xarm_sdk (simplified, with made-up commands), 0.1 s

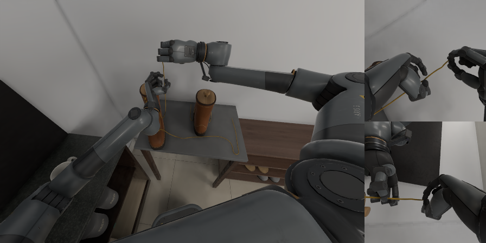R 610 -68 440, 70 69 -20, -59 71 39, 0, tips 17 41 108, 24 50 109, 6 45 65, -13 42 58. L 616 -79 347, 50 -84 21, -81 -54 -23, 3, tips 17 -32 107, 25 -61 109, 6 -43 75, -13 -41 66. Base. Camera 125 -21 629, 62 -17 -76, -27 -96 0
right.set_servo_cartesian([609.6, -67.6, 439.8, 116.6, 63.9, 158.9])
right.set_gripper_position(0)
right.move_thumb(16.8, 40.5, 107.6)
right.move_index(24.2, 50.1, 108.8)
right.move_middle(5.6, 44.7, 65.1)
right.move_ring(-13.5, 42.2, 58.0)
left.set_servo_cartesian([615.6, -79.3, 347.3, -48.2, -72.0, 170.5])
left.set_gripper_position(29)
left.move_thumb(17.3, -32.2, 107.2)
left.move_index(25.2, -60.6, 109.0)
left.move_middle(5.6, -43.5, 75.3)
left.move_ring(-13.1, -40.5, 66.4)
base.move(0.0, 0.0, 0.0)

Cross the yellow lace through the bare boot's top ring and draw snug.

right.set_servo_cartesian([609.7, -67.6, 439.8, 116.6, 63.9, 158.9])
right.move_thumb(18.4, 43.9, 105.9)
right.move_index(24.2, 46.1, 106.3)
right.move_middle(5.6, 44.7, 65.0)
right.move_ring(-13.3, 41.5, 58.6)
left.set_servo_cartesian([616.1, -79.5, 347.1, -48.2, -71.9, 170.5])
left.set_gripper_position(22)
left.move_thumb(17.2, -34.3, 107.2)
left.move_index(25.3, -59.1, 109.0)
left.move_middle(5.6, -43.5, 75.4)
left.move_ring(-13.4, -39.8, 66.1)
